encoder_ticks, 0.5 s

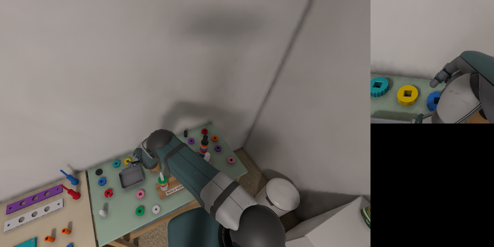R joints -36 89 73 -30 46, 561 409 74, -1 53 -85, 100 1 0, 35, tips 15 12 124, 15 81 125, 7 43 74. Torso joints 860. Base. Camera 15 164 1065, 62 -8 -78, -12 -99 0
1637,3064,2880,1708,2577,35,15,12,124,15,81,125,7,43,74,860,0,0,2048

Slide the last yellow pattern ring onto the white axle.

1637,3067,2877,1708,2577,35,15,12,124,15,80,125,7,43,73,850,0,0,2048
